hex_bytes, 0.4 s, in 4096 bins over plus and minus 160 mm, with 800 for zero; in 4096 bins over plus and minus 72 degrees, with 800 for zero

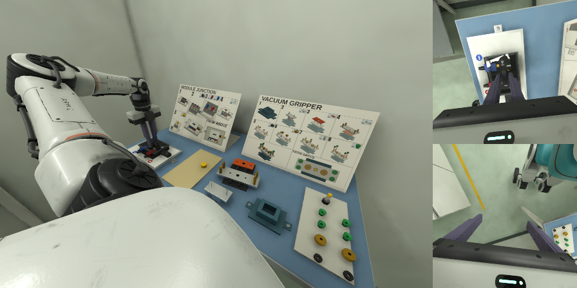R 365 187 -251, 0 100 0, -46 0 89, 128. L -314 377 602, 0 100 0, 56 0 83, 22. Base. Head 63 33. Camera 443, 0 55 84, 100 0 0

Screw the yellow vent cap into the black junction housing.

8008008008008008000006BD83F747800800800B80800800800800800
